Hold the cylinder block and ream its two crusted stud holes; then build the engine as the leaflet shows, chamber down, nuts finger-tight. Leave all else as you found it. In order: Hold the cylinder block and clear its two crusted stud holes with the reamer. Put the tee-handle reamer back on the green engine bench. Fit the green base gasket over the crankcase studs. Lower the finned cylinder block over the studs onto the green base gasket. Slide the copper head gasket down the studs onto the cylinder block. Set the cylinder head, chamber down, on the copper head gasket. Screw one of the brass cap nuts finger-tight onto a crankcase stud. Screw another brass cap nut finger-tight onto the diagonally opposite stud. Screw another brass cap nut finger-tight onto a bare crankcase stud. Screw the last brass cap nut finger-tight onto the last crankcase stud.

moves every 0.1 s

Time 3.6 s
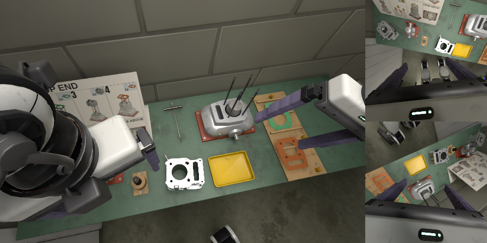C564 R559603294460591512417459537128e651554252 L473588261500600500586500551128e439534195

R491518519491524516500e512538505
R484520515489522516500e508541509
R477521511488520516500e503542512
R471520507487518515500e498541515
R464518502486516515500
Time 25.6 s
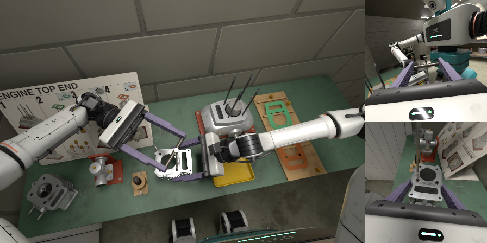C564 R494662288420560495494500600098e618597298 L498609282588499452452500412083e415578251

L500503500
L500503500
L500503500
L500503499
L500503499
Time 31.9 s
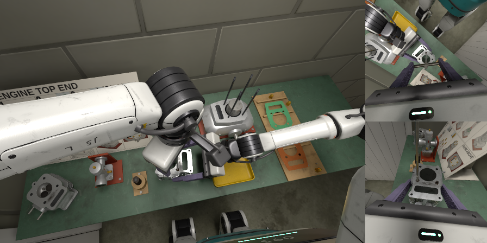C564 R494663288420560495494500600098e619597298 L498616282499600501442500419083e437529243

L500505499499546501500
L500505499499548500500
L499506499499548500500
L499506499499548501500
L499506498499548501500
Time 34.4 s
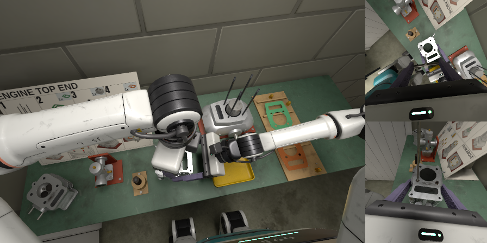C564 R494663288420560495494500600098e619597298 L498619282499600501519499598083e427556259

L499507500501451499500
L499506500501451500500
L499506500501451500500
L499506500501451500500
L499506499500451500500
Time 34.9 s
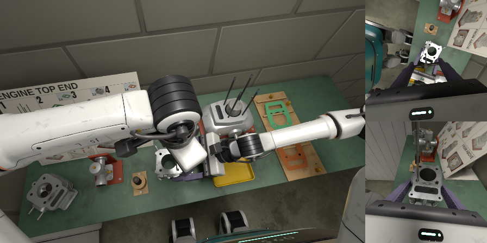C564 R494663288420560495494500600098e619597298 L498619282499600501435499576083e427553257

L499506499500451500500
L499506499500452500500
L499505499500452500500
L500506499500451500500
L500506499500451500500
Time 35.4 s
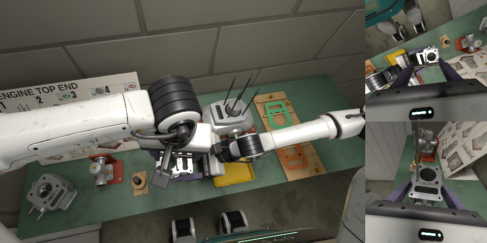C564 R494663288420560495494500600098e619597298 L498620282499600501400499497083e428549255

L500506499500451500500
L500506499500451499500
L500502499500452499500
L501501499500453499500
L501503500500478500500
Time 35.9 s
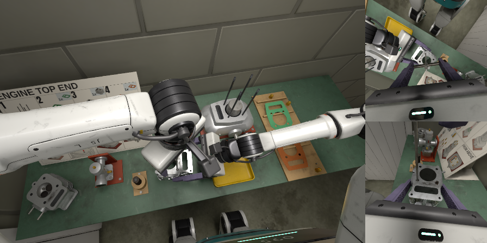C564 R494662288420560495494500600098e619597298 L497622281499600500440499420083e429545253

L501503501500516500500
L500503500500540500500
L500504500500546500500
L500505500500548500500
L499505500500548500500
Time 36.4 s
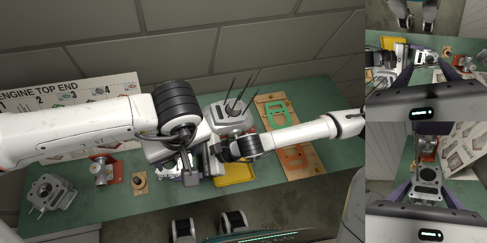C564 R494663288420560495494500600098e619597298 L498623282498600501405499468083e428550256

L499505499499548500500
L499506498499548501500
L499506498499548501500
L498506498499548501500
L497506499499548502500
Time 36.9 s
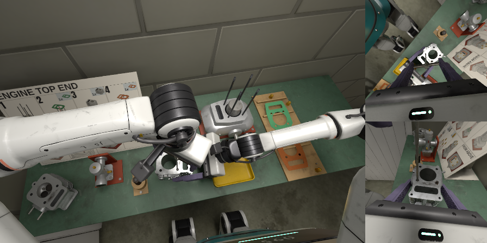C564 R494663288420560495494500600098e619597298 L498623282500600502416499554083e426556258

L497506499499548502500
L497506499499548502500
L498507499500548502500
L500502500500548501500
L500501500500547501500
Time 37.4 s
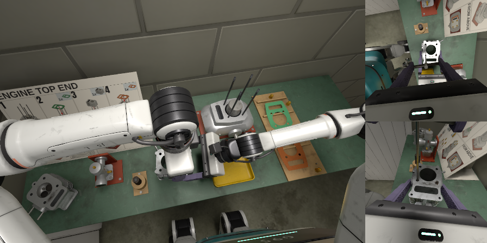C564 R494663289421561495494500600098e618597298 L498625282500600501490499599083e426563260

L500503500500547501500
L500504500500547501500
L500503500500547501500
L499505500500547501500
L499505500500545500500
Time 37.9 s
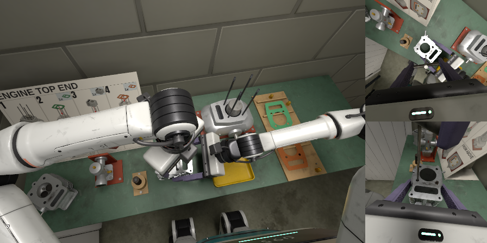C564 R494663288420560495494500600098e619597298 L498626282500600502571499571083e426569262

L500506500500530500500
hold
hold
hold
L499506499500498500500
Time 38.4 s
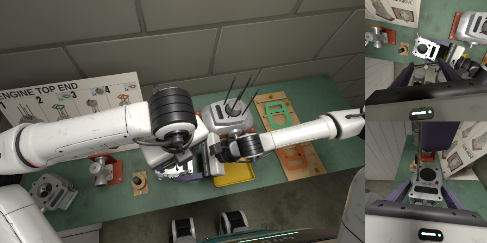C564 R494663288420560496494500600098e619597298 L498626282500600501587499549083e426570263

L499506499500482500500
L500506499500463500500
L500506500499454500500
L500506500499452499500
L500506499500451499500
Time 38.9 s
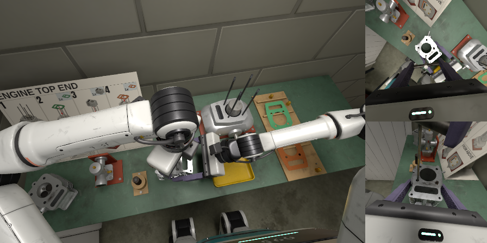C564 R494663288420560495494500600098e619597298 L498626282500600501543499590083e426569262

L500505499500451499500
L500505499500451499500
L500506500500451499500
L500506500500451499500
L499506499500451499500
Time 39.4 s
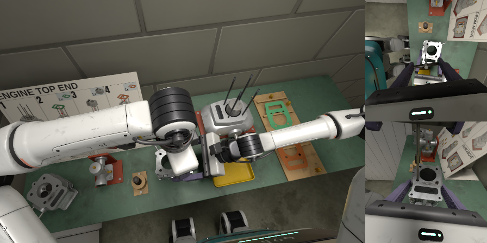C564 R494663288420560495494500600098e619597298 L498626282501600501456499590083e425567261

L499506499500451500500
L500505499500452500500
L500506500499452500500
L499506499499451499500
L500506499500451499500
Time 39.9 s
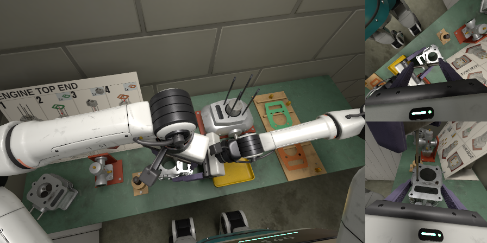C564 R494663288420560495494500600098e619597298 L497627282500600501402500522083e425564260

L501502499500452499500
L501501500500453499500
L501503500500453498500
L501503500501452498500
L501503501501452498500
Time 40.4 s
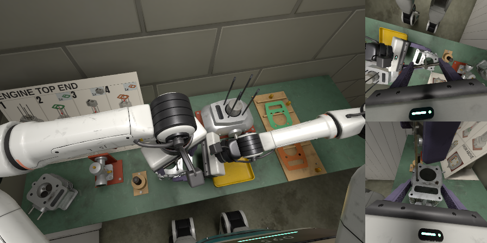C564 R494663288420560495494500600098e619597298 L497629282500600501422500437083e425562260

L501504501501464499500
L501505502501500499500
L501505502502533499500
L501506501502546499500
L501506500501548499500
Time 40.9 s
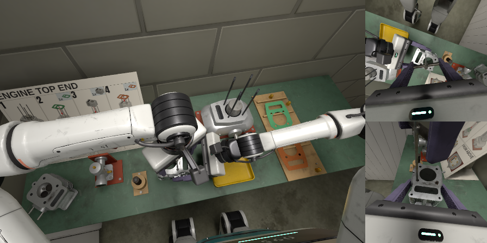C564 R494663288420560495494500600098e619597298 L497629282500600501416500445083e426563260

L500506500500549499500
L500505500500549499500
L500506499500549500500
L500506498500549501500
L499506498500549501500
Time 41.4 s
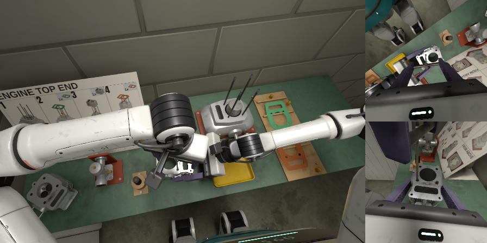C564 R494663288420560495494500600098e619597298 L498629282501600502405500531083e425568261

L498506499499548501500
L498505499499548501500
L498505499500549502500
L498506499500549502500
L498506499500548502500
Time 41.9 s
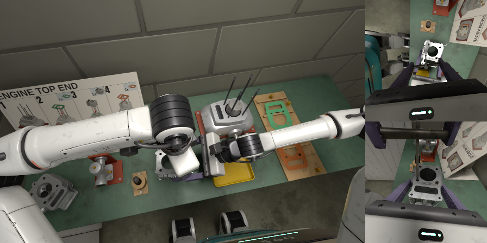C564 R494663288420560495494500600098e619597298 L498631282501600501465500594083e425573263

L499502500501548501500
L500501500501548501500
L500503500501547501500
L500504500500547501500
L500504500500548501500
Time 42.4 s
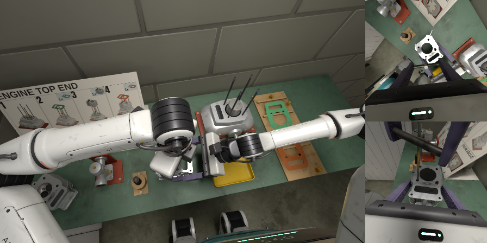C564 R494663289420560495494500600098e619597298 L498632282501600501551499586083e425578264

L499504500501548501500
L499505500501526501500
L500505500500488501500
L500506500499462500500
L499506500499453500500
